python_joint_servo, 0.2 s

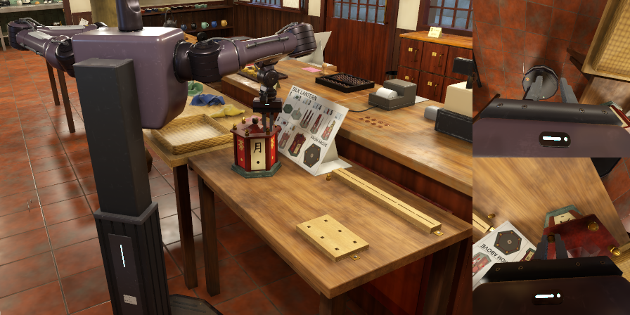R joints 103 54 -120 98 -69 5 -56, 478 -301 205, 0 0 -100, -16 99 0, 14. L joints 123 72 -124 114 -84 9 1, 412 350 295, 0 -1 -100, 78 -63 1, 36. Torso joints 833. Base. Camera -1116 -698 826, 86 29 -41, 30 -95 -4
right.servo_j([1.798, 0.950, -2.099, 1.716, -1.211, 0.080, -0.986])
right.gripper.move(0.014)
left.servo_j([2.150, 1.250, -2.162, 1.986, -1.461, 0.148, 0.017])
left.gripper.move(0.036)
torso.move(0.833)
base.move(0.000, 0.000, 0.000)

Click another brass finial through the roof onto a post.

right.servo_j([1.780, 0.942, -2.106, 1.702, -1.196, 0.080, -0.992])
right.gripper.move(0.006)
left.servo_j([2.149, 1.243, -2.161, 1.981, -1.462, 0.153, 0.018])
torso.move(0.832)
base.move(0.000, 0.000, 0.001)
